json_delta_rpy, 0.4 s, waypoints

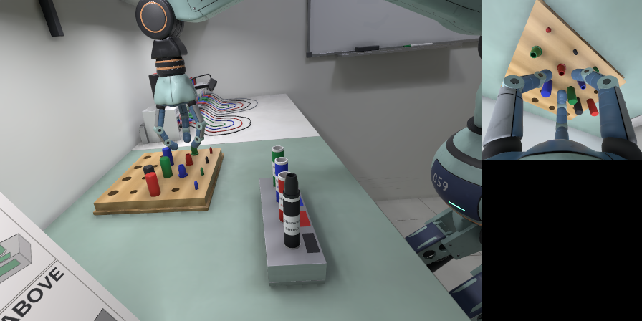R 638 -40 86, 0 0 -100, -9 100 0, 36, tips 0 -26 147, 23 13 147, -23 13 147. Base. Camera 475 514 277, 6 -91 -41, -100 -3 -9

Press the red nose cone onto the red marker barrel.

{"arm": {"position": {"x": -0.4, "y": -0.1, "z": -34.9}, "rotation": {"roll": 0.0, "pitch": 0.1, "yaw": 0.0}, "grip": 0.14, "thumb": {"thumb_x": 0.0, "thumb_y": 9.1, "thumb_z": 0.0}, "index": {"index_x": -8.6, "index_y": -4.5, "index_z": 0.1}, "middle": {"middle_x": 6.8, "middle_y": -4.6, "middle_z": 0.1}}, "base": {"forward": -0.2, "left": -0.1, "turn_left": 0.0}}
